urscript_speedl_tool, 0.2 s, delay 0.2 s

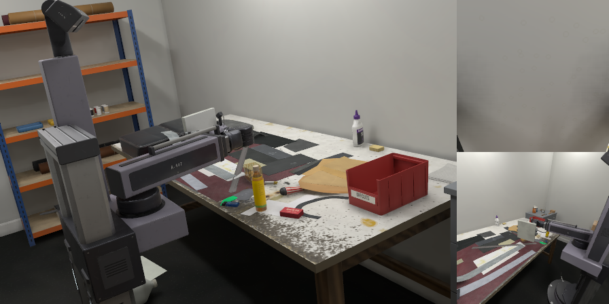R -175 443 1871, -72 1 70, 70 0 72, 126, tips 18 -91 135, 18 90 136, -18 90 136, -18 -92 135. Camera 667, -4 28 96, 99 14 0

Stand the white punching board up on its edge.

speedl(in_tool([-0.102, -0.001, 0.002, 0.00, 0.00, 0.00]), a=5)
rq_move(0)
set_thumb([0.000, 0.000, 0.000])
set_index([0.000, 0.000, 0.000])
set_middle([0.000, 0.000, 0.000])
set_ring([0.000, 0.000, 0.000])
